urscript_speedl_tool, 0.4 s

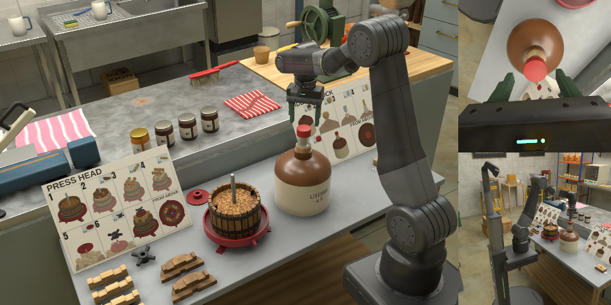R 199 728 1268, 0 100 0, -92 0 39, 72. Base. Camera 1828, -4 55 83, 100 7 0

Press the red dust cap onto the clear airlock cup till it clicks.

speedl(in_tool([0.075, -0.077, -0.108, 0.00, 0.00, 0.00]), a=5)
rq_move(46)
set_base([0.000, 0.000, 0.000])
